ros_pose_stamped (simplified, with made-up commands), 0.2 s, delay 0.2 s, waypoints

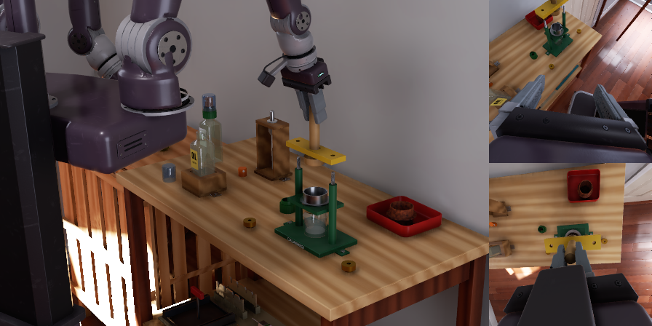R 442 -292 290, 30 -8 -95, -27 -96 0, 21. L 281 8 285, 17 -66 -73, -98 -18 -7, 94. Base. Camera -990 -1099 813, 77 53 -36, 56 -83 -3
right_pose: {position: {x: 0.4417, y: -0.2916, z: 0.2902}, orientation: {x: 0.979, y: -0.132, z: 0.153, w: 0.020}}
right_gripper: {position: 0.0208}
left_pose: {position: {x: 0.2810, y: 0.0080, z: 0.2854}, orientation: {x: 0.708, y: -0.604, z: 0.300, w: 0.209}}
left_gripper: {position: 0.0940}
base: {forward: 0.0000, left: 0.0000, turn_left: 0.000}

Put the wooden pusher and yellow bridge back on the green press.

right_pose: {position: {x: 0.4427, y: -0.2919, z: 0.2700}, orientation: {x: 0.978, y: -0.140, z: 0.155, w: 0.022}}
right_gripper: {position: 0.0002}
left_pose: {position: {x: 0.2812, y: 0.0076, z: 0.2854}, orientation: {x: 0.708, y: -0.604, z: 0.301, w: 0.208}}
base: {forward: -0.0005, left: 0.0002, turn_left: 0.000}
